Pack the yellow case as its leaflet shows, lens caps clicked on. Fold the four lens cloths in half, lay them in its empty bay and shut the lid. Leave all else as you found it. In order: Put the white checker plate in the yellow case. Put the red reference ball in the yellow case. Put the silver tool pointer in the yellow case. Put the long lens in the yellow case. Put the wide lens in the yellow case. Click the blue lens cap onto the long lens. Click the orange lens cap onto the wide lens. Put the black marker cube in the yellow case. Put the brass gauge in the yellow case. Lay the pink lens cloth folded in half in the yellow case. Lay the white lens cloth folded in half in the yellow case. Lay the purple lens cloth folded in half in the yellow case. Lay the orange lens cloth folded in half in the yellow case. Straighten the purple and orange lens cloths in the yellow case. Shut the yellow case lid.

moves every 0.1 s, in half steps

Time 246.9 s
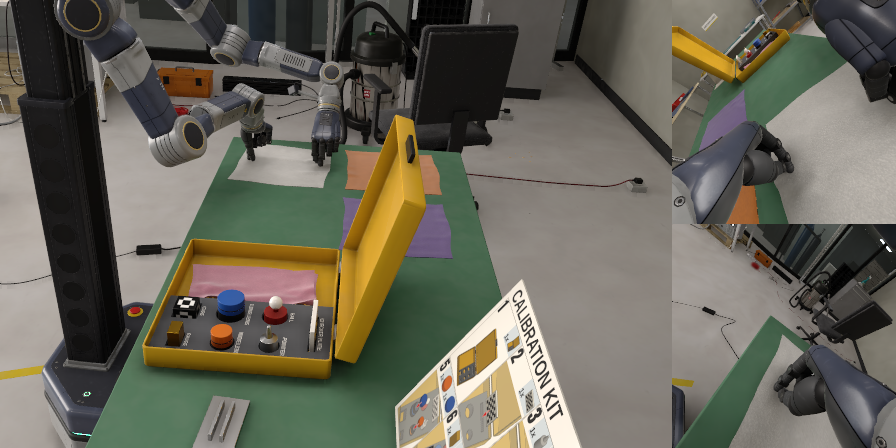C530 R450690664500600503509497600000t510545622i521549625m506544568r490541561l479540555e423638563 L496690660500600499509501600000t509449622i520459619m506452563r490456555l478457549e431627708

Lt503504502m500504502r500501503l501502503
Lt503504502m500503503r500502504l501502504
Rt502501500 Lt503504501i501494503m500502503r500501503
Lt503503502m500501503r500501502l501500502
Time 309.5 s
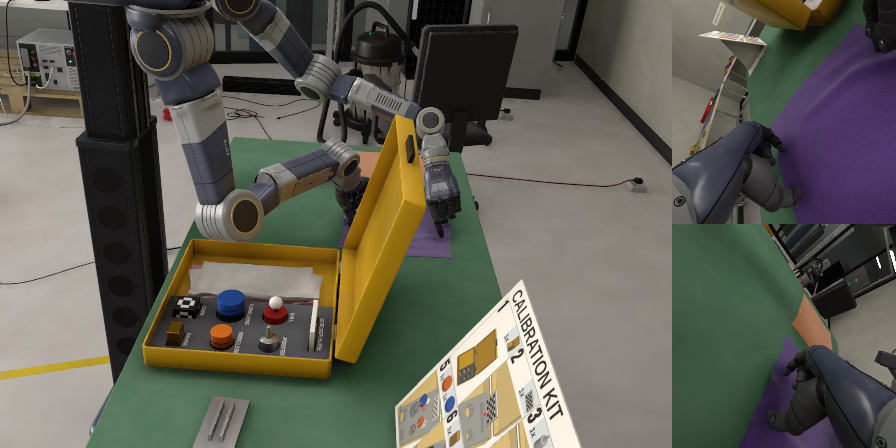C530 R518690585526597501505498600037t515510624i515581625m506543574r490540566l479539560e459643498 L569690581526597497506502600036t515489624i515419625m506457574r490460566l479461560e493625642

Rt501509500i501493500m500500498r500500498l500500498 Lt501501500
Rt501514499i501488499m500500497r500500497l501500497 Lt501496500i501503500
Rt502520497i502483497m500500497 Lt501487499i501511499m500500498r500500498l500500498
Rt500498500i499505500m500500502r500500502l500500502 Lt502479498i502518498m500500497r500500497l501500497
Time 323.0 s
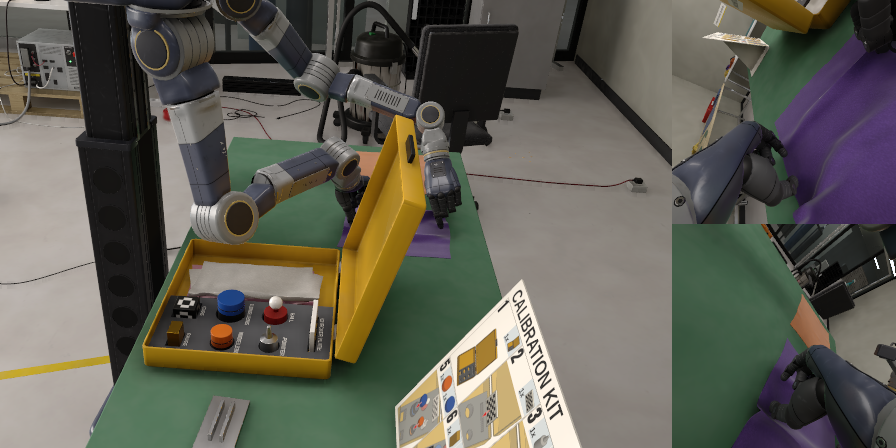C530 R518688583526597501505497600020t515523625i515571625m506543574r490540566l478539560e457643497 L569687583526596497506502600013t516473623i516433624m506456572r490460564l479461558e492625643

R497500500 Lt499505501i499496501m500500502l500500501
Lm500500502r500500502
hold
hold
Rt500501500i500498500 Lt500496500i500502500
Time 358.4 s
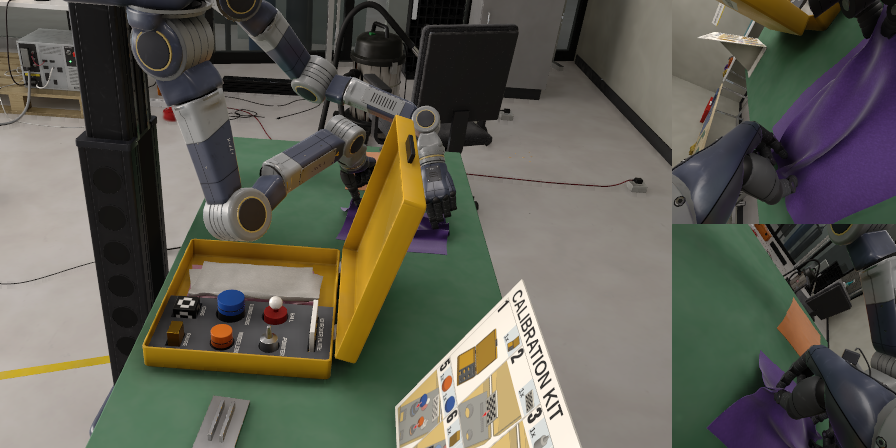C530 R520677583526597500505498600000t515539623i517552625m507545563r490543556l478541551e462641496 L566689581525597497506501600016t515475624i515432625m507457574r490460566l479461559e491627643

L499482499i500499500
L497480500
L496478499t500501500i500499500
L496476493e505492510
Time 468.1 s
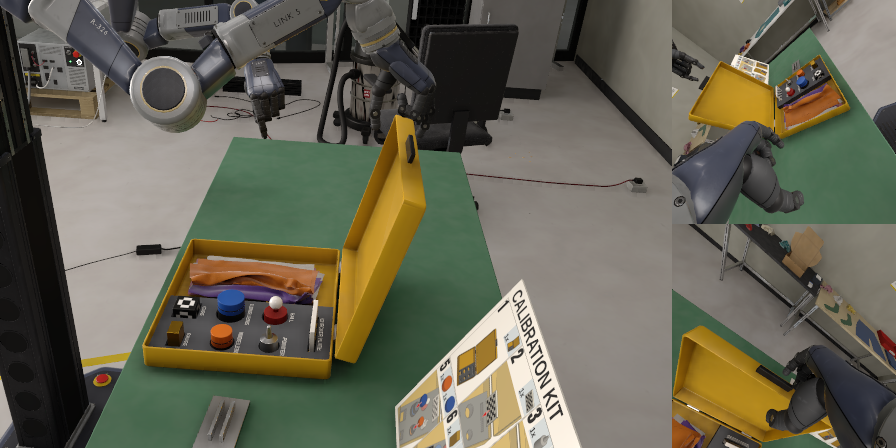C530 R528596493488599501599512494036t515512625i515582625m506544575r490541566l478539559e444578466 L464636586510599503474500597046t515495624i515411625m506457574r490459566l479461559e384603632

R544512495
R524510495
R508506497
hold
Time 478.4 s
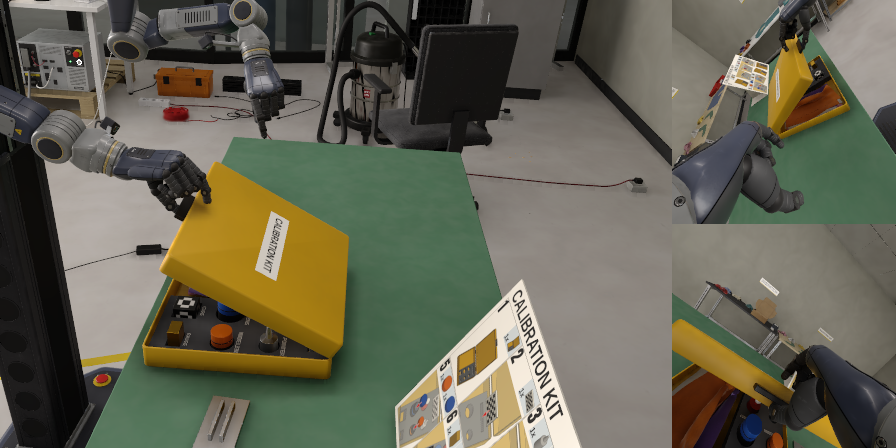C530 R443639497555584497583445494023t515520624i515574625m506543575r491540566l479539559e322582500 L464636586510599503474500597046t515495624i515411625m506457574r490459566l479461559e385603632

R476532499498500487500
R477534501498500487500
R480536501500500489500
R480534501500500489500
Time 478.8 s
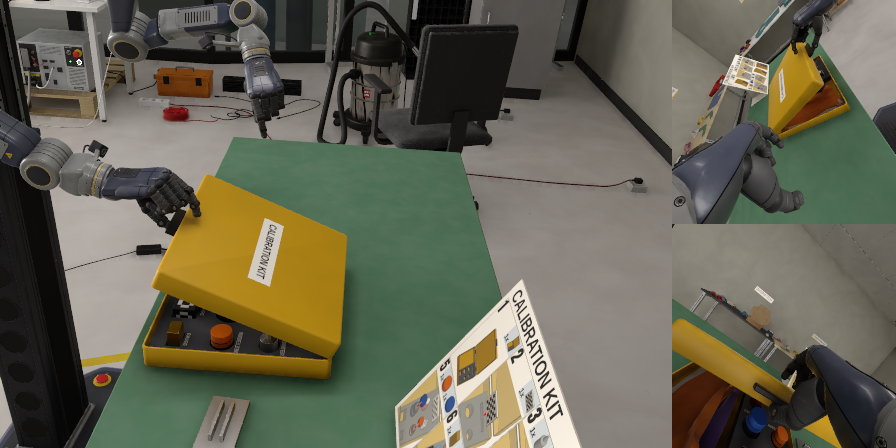C530 R439646498562578496578437495024t515520624i515574625m506543575r491540566l479539559e321582496 L464636586510599503474500597046t515495624i515411625m506457574r490459566l479461559e385603632

R480534501500500489500
R483536500500500489500t501502499
R484536499500500489500
R486536500500500489500
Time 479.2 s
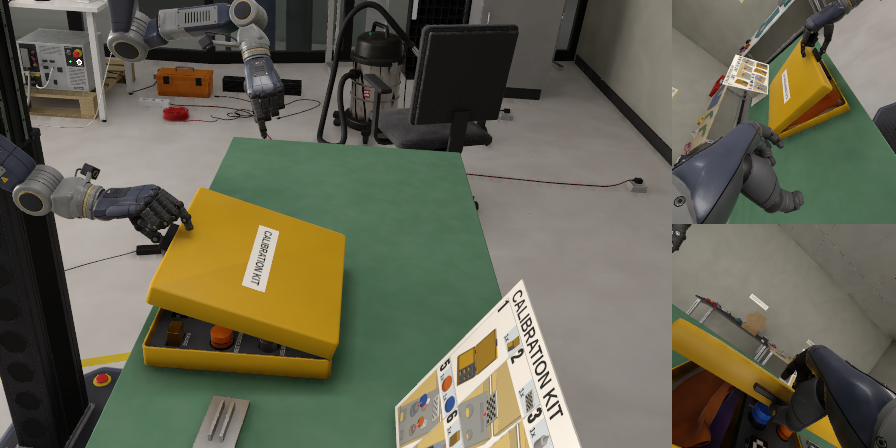C530 R435654498569572496572431495023t515520624i515574625m506543575r491540566l479539559e323585494 L464636586510599503474500597046t515495624i515411625m506457574r490459566l479461559e385603632

R486538500500500489500t500502500
R486538500498500490500
R489536500498500490500
R490534502500500492500t500503500
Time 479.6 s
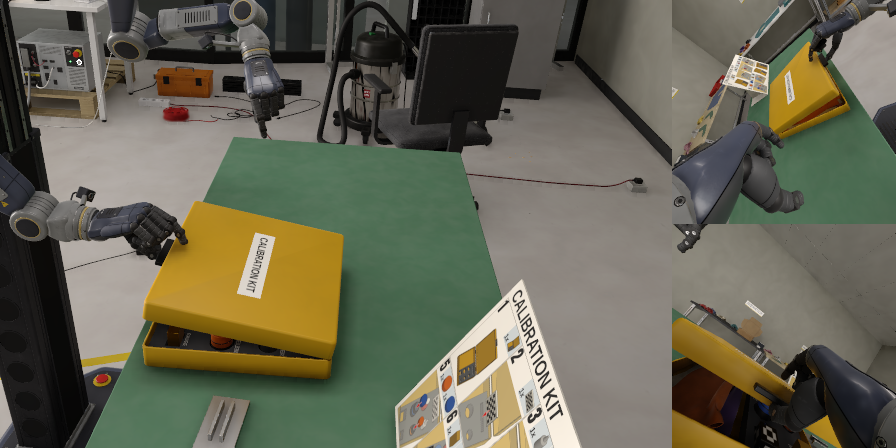C530 R433662498575566495566425496024t515520624i515574625m506543575r491540566l479539559e327590493 L464636586510599503474500597046t515495624i515411625m506457574r490459566l479461559e385603632

R492532500500500492500
R492528500500500492500
R493526499500500492500
R494524500501500493500
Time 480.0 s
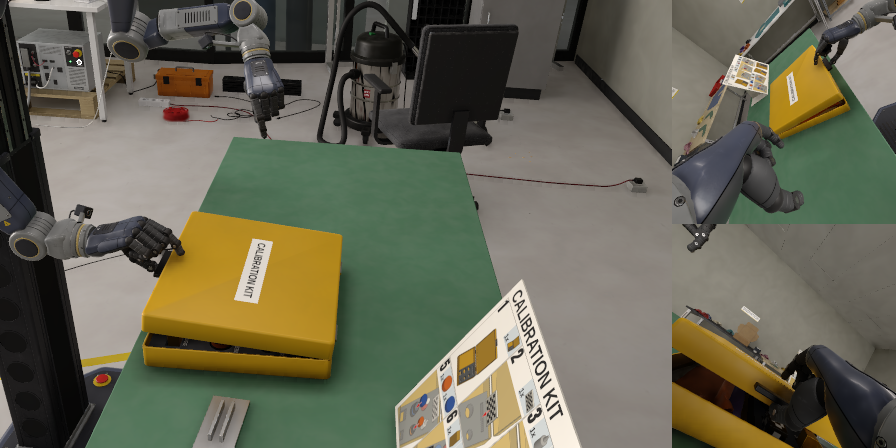C530 R431668498579561495561421496023t515521624i515574625m506543575r491540566l479539559e332595492 L464636586510599503474500597046t515495624i515411625m506457574r490459566l479461559e385603632

R496522499500500494500t501502500
R497520500498500496500
R497518500498500496500
R497514500501500496500
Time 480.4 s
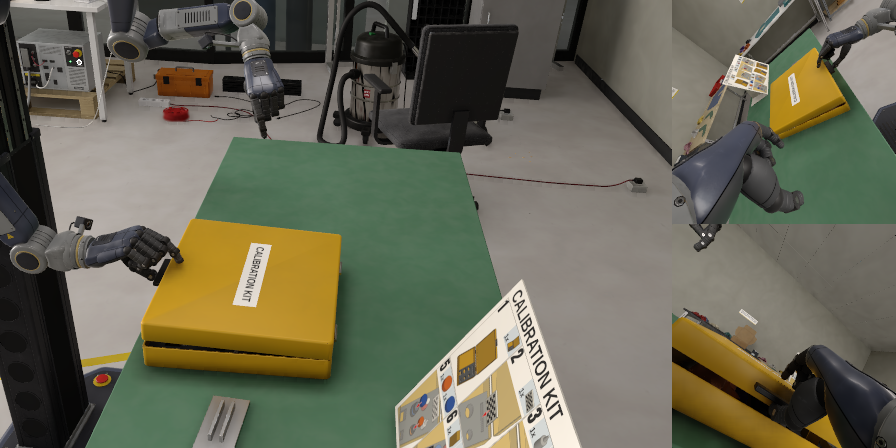C530 R431672498581558495558418497023t515520624i515574625m506543575r491540566l479539559e336599492 L464636586510599503474500597046t515495624i515411625m506457574r490459566l479461559e385603632

R497512500501500496500
R497510500t501503500
R499508499
R499506499500500500500
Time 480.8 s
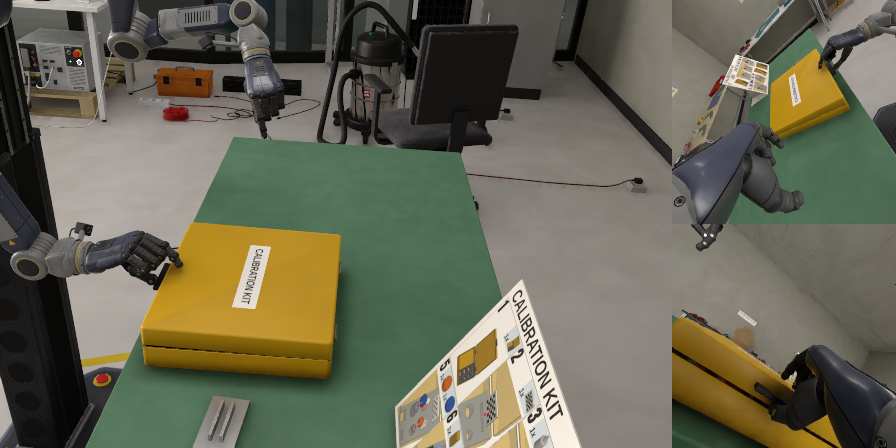C530 R430674498583556495556417496023t515520625i515574625m506543575r491540566l479539559e339601492 L464636586510599503474500597046t515495624i515411625m506457574r490459566l479461559e385603632

hold
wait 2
R499500501t500503500
R499502501
R499504499
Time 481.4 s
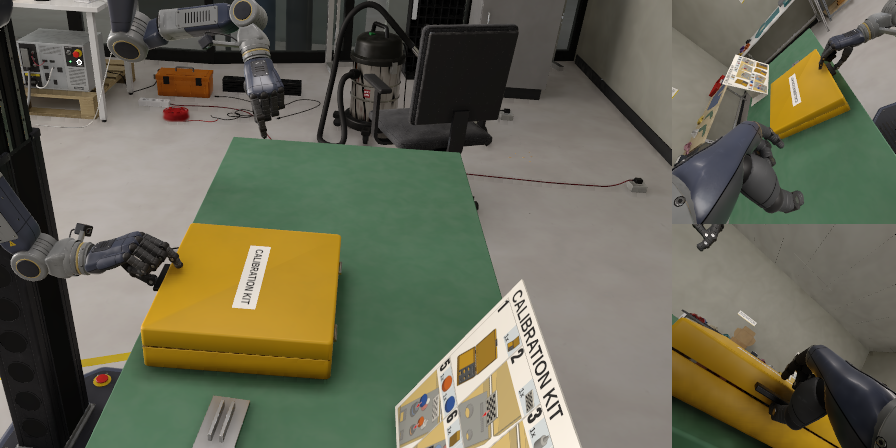C530 R430675498583556495556417496023t515521625i515574625m506543575r491540566l479539559e339602492 L464636586510599503474500597046t515495624i515411625m506457574r490459566l479461559e385603632

R499504499
R497504500
R497506500
R497506500t501502499
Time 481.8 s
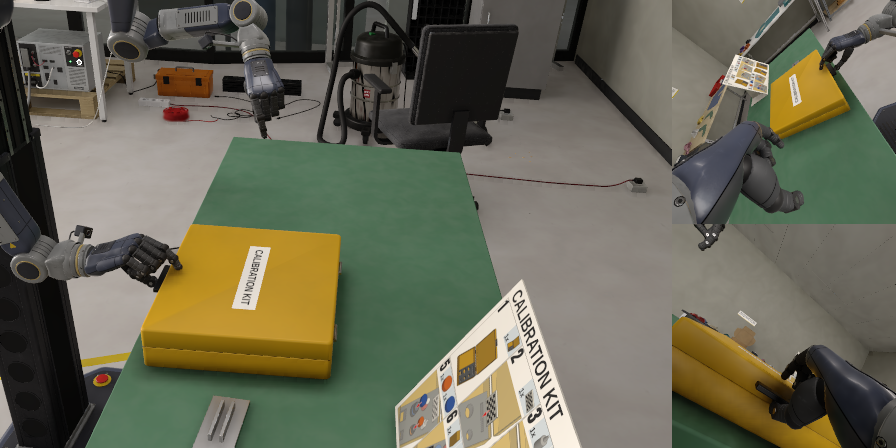C530 R430676498583556495556417496021t515522625i515574625m506543575r491540566l479539559e340602492 L464636586510599503474500597046t515495624i515411625m506457574r490459566l479461559e385603632

R496506499t500500499
Rt500498500
R499504499i500499500
R499504499
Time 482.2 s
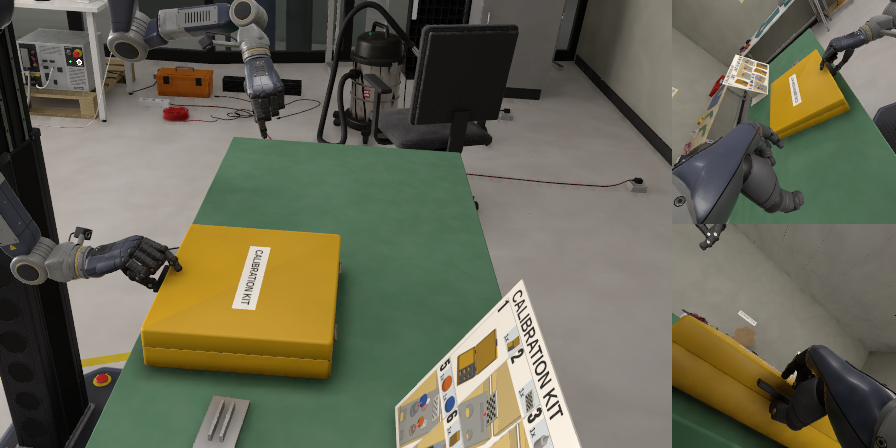C530 R430677498583556495556417496023t515521624i515574625m506543575r491540566l479539559e341603492 L464636586510599503474500597046t515495624i515411625m506457574r490459566l479461559e385603632

Rt500499500
R499502499
Ri500497500
hold
Ri500496500
Lt500502500i500498500
hold
R496500499t500497500i500498500 Lt500504500i500497500
R493500499500500500500 Lt500504500i500497500
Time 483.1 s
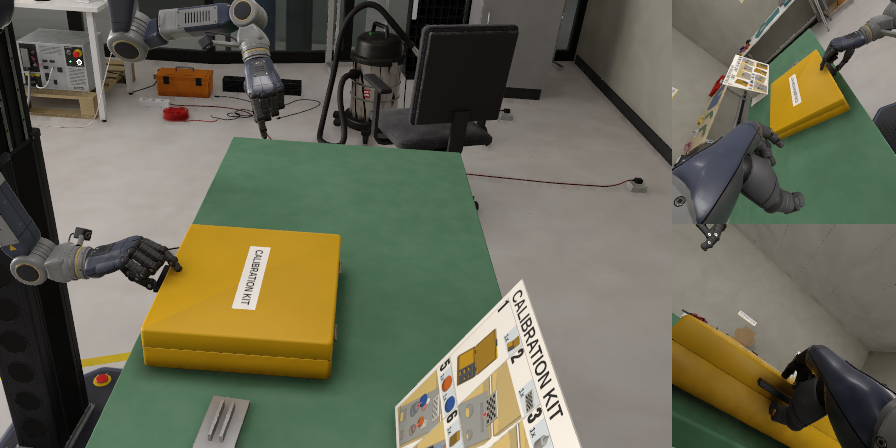C530 R429677498583556495556417496024t515520624i515575626m506543575r491540566l479539559e341603492 L464636586510599503474500597050t515497624i515409625m506457574r490459566l479461559e385603632

R490500499t500496500i500501500 Lt500504500i500497500
R484498499t500496500i500502500 Lt500504500i500496500
R482494499 Lt500503500i500496500
R482492499t500495500i500505499 Lt500504500i500496500
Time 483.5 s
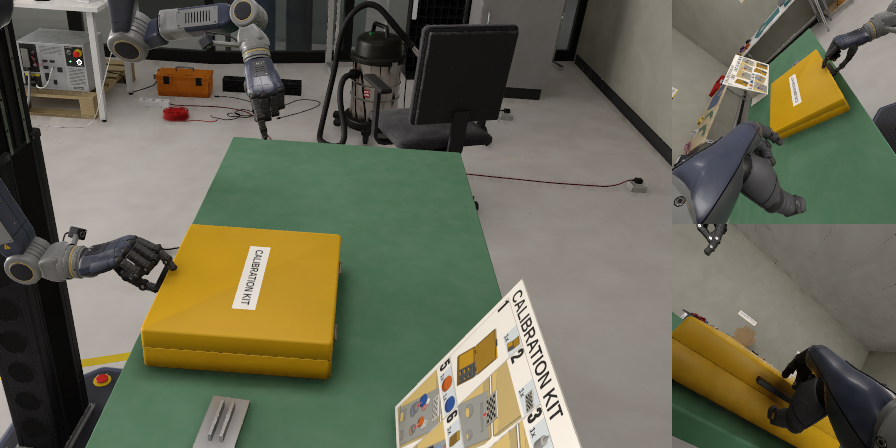C530 R427677498583556495556417497029t515516624i515577626m506543575r491540566l479539559e339602492 L464636586510599503474500597056t515502624i515404625m506457574r490459566l479461559e385603632

R482494499500500503500t500498500i500503499 Lt500504500i500497500
R482494499500500506500t500494500i500507500 Lt500504500i500497500
R480492498500500506500t500497500i500503500 Lt500503500i500497500
R480492495500500506500t500493500i500506500 Lt500503499i500497499
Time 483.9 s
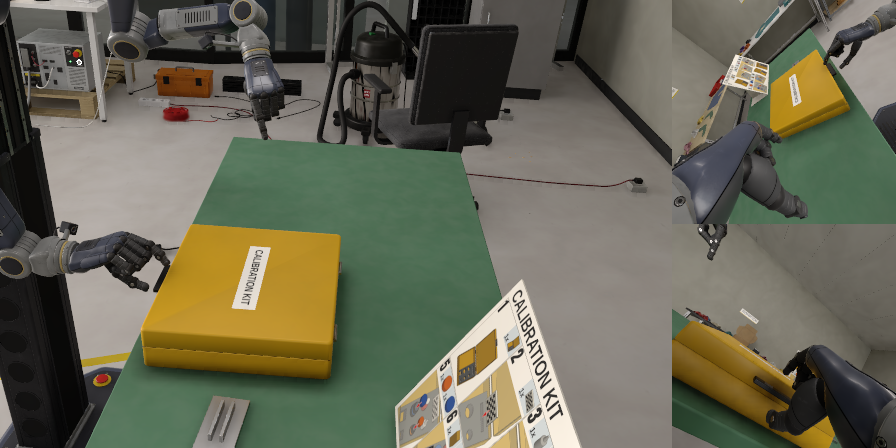C530 R422675498581559495559419497038t515510624i515584625m506543575r491540566l479539559e335598492 L464636586510599503474500597065t514508624i515399625m506457574r490459566l479461559e385603632

R481488493500500506500t500497500i500503500 Lt501503499i501497499
R483482492502500507500t500493500i500507500 Lt501504499i501495498
R483476489502500510500t500497500i500503500 Li500495498
R487466485500500511500t500493500i500506500
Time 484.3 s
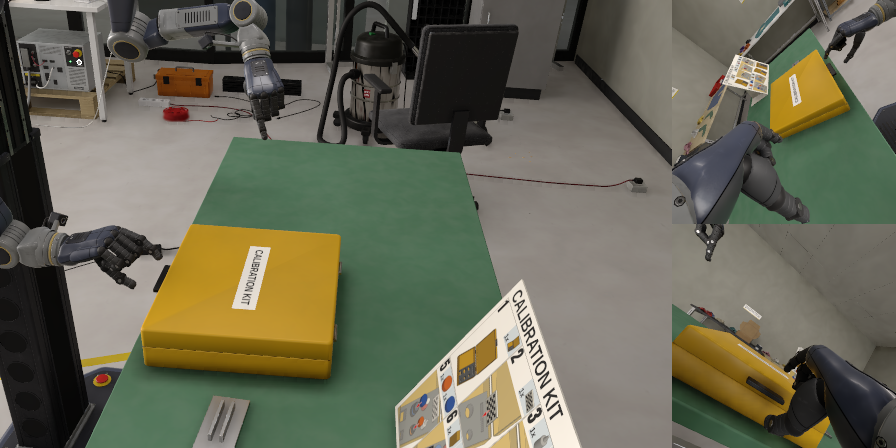C530 R419672497577564496564423496048t515504624i515590625m506543575r491540566l479539559e329593491 L464636586510599503474500597069t515512623i516399625m506457574r490459566l479461559e385603632

R491460480500500514500t500496500i500503500
R492454479502500516500t500494500i500507500
R492452476500502517500i500504500
R494452475500502517500t500494500i500506500
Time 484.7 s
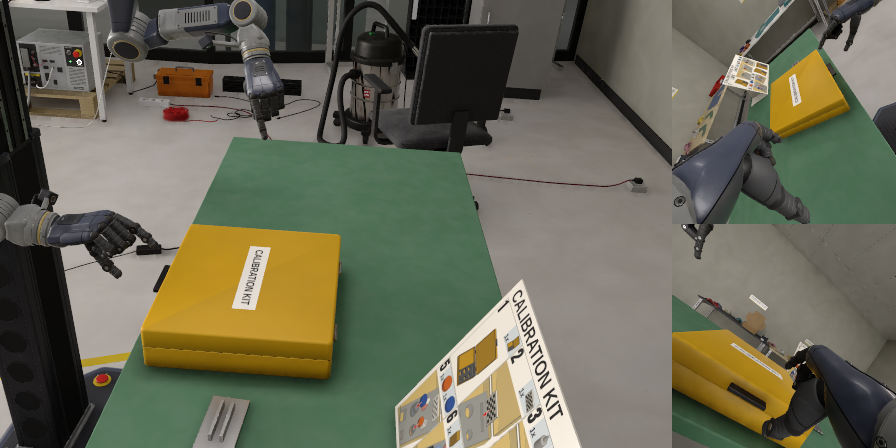C530 R417662492569573496573431495058t515497624i515597625m506543575r491540566l479539559e320581489 L464636586510599503474500597069t515512623i515399625m506457574r490459566l479461559e385603632

R494452478500500514500
R494452478500500514500t500495499i500505499
R494454478500500514500i501503499
R497472486500500508500e488468466
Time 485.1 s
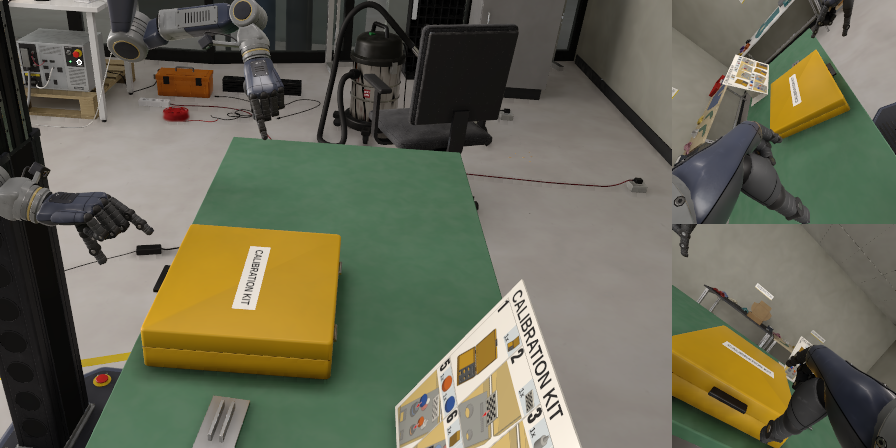C530 R415652487559580496580440495066t515492624i515602625m506543575r491540566l479539559e314569487 L464636586510599503474500597069t515512623i515399625m506457574r490459566l479461559e385603632

R498492496e498490446
Re506502445
R499500499500500500500e508502447
Re511502445
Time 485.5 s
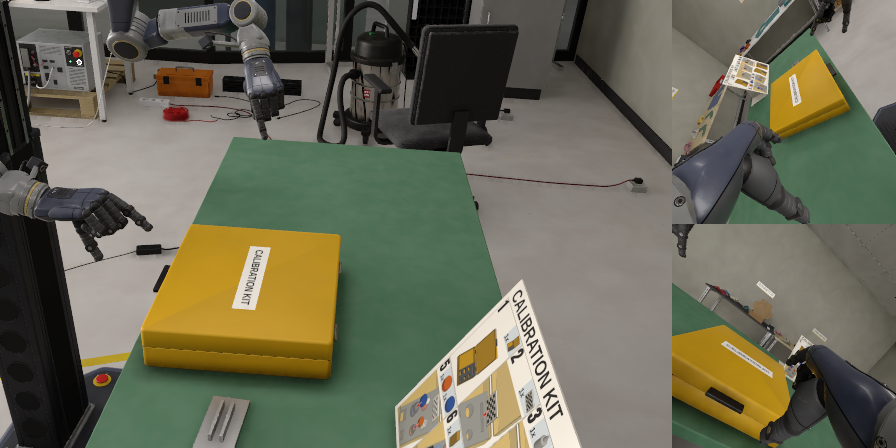C530 R415651487558581497581441495067t515491623i515603624m506543575r491540566l479539559e314568475 L464636586510599503474500597069t515512623i515399625m506457574r490459566l479461559e385603632

R500500500e515504443
Re518506443
Re522506441
Re527508443
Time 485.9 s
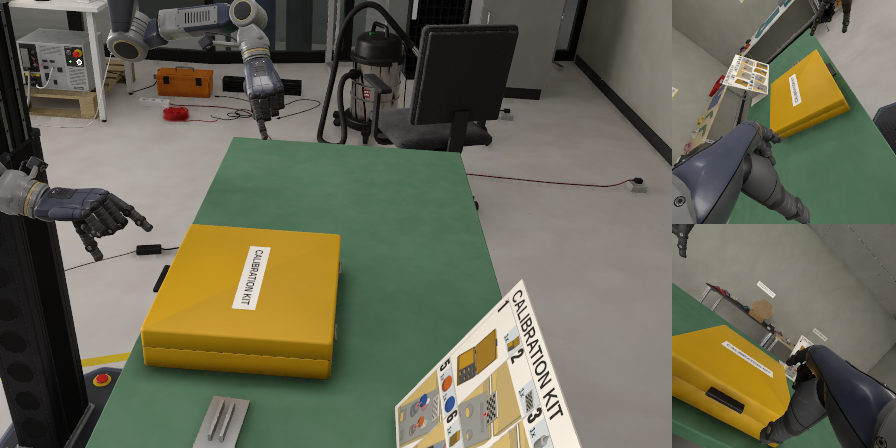C530 R415651487558581497581441495067t515491623i515603624m506543575r491540566l479539559e318569462 L464636586510599503474500597069t515512623i515399625m506457574r490459566l479461559e385603632

Re531508441
Re536508438
Re545512438
Re546512442
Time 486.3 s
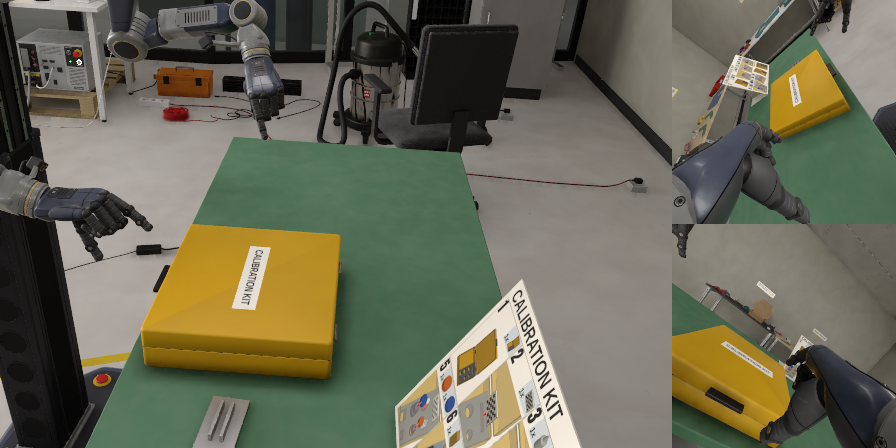C530 R415651487558581497581441495067t515491623i515603624m506543575r491540566l479539559e326571448 L464636586510599503474500597069t515512623i515399625m506457574r490459566l479461559e385603632

Re552514445
Re558514447
Re564516450
Re568518454
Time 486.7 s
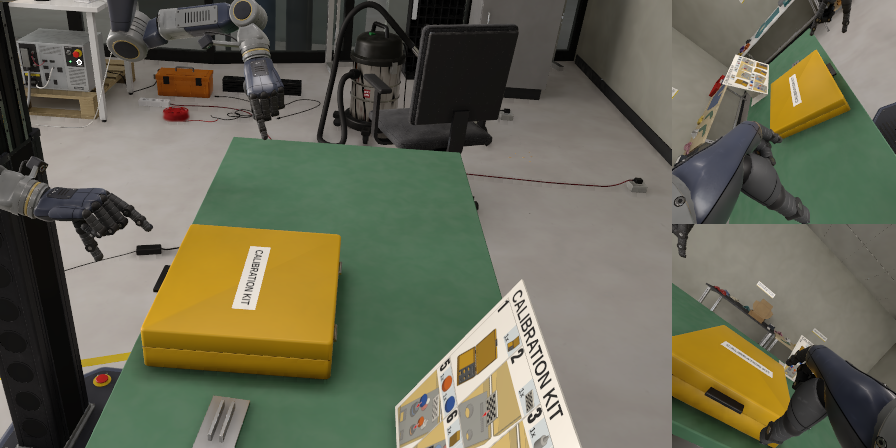C530 R415651487558581497581442495067t515491623i515603624m506543575r491540566l479539559e339574436 L464636586510599503474500597069t515512623i515399625m506457574r490459566l479461559e385603632

Re572520458
Re577520465
Re578520472
Re580522479
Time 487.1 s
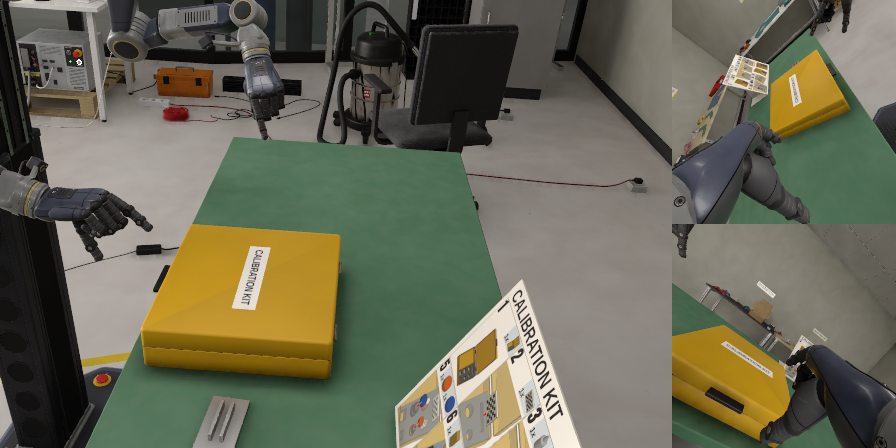C530 R415651487558581497581442495067t515491623i515603624m506543575r491540566l479539559e356578428 L464636586510599503474500597069t515512623i515399625m506457574r490459566l479461559e385603632

Re583522485
R499496499t501499500i500501500e576516489
R497482492500500506500t501498500i500502500e550494484
R495472487502500510500t500499500i499500500e533476479
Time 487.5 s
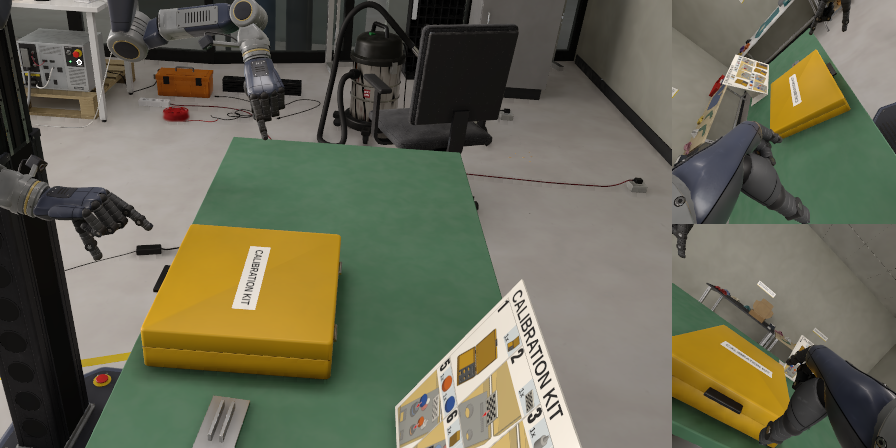C530 R415650486557582497582443495070t515490623i515605624m506543575r491540566l479539559e371580424 L464636586510599503474500597069t515512623i515399625m506457574r490459566l479461559e385603632

R495476490500502508500t500498500i500501500e519476482
R497484494499500504500
R497492497499500501500
hold
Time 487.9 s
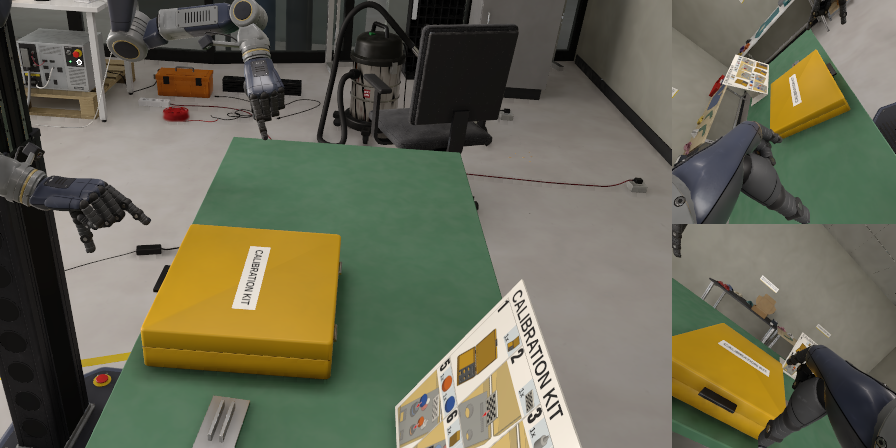C530 R414646484553585497584447495072t515488623i515605624m506543575r491540566l479539559e374576422 L464636586510599503474500597069t515512623i515399625m506457574r490459566l479461559e385603632

hold
hold
hold
hold
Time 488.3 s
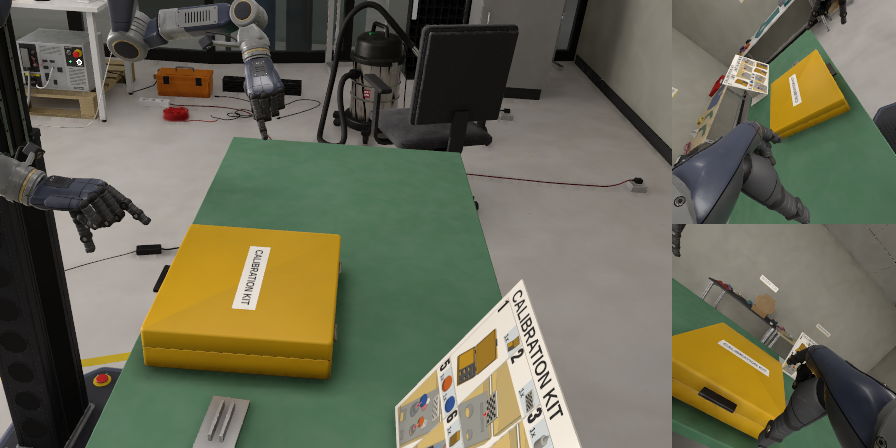C530 R414646484553585497584447495072t515488623i515606624m506543575r491540566l479539559e374577422 L464636586510599503474500597069t515512623i515399625m506457574r490459566l479461559e385603632

R499500501
hold
R499500501
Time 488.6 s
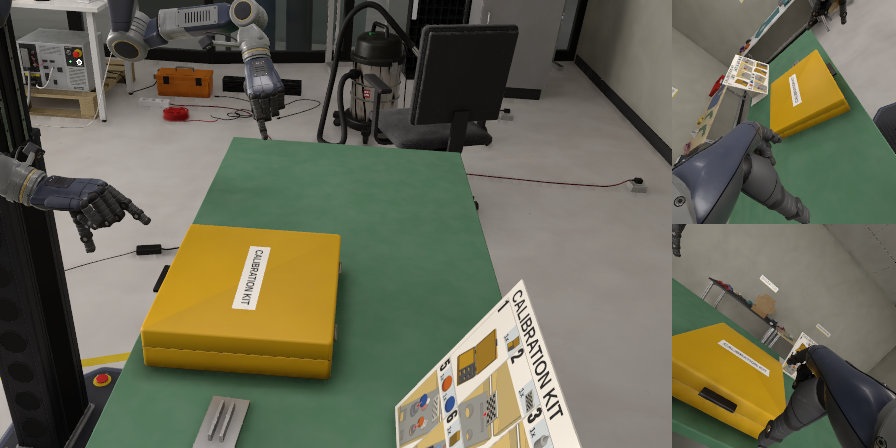C530 R414646484553585497584447495072t515488623i515606624m506543575r491540566l479539559e374577422 L464636586510599503474500597069t515512623i515399625m506457574r490459566l479461559e385603632

hold
hold
hold
hold
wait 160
done
